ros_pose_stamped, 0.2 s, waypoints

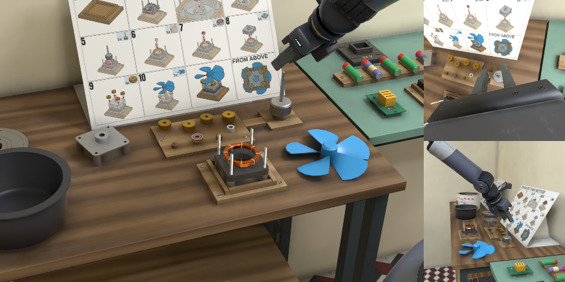R 554 -263 139, 64 -8 -77, -11 -99 2, 30. Base. Camera -61 797 772, 49 -66 -56, -80 -60 1
pose: {position: {x: 0.5542, y: -0.2634, z: 0.1385}, orientation: {x: 0.938, y: -0.048, z: 0.341, w: 0.026}}
gripper: {position: 0.0305}
base: {forward: 0.0000, left: 0.0000, turn_left: 0.000}

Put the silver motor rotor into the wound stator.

pose: {position: {x: 0.5554, y: -0.2641, z: 0.1108}, orientation: {x: 0.940, y: -0.050, z: 0.338, w: 0.021}}
gripper: {position: 0.0242}
